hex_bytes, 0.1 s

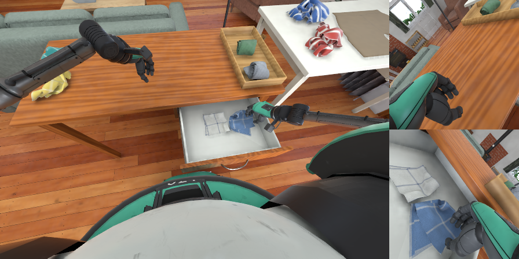R 309 578 337, 2 100 9, -56 -6 83, 31, tips 14 23 124, 22 71 126, 3 69 125, -12 69 122, -27 71 109. L -180 390 419, 0 100 0, -25 0 -97, 24, tips 15 -27 124, 21 -67 125, 4 -66 125, -13 -67 121, -28 -68 109. Base. Head -10 58. Camera 1273, 2 91 42, 100 -2 0

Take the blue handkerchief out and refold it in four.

7F87F882580180D828AD5800800800800800800800800800800800800800800800800800800800800800BF2800800800800800800800800800800800800800800800800800800800800
